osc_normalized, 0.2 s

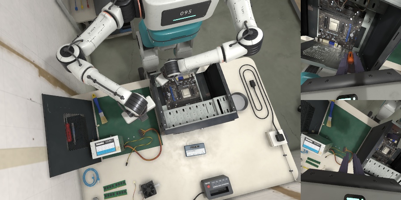R 485 -281 983, 0 0 -100, -34 94 0, 16. L 299 -106 855, -17 -1 -99, 44 -89 -7, 20. Base. Camera 609 -260 1802, -22 5 -97, 25 97 -1

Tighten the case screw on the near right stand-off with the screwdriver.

[0.000, 0.000, 0.000, 0.000, 0.000, 0.000, 0.76, -0.001, 0.000, -0.001, 0.084, -0.012, 0.503, 1.00, 0.000, 0.000, 0.000]
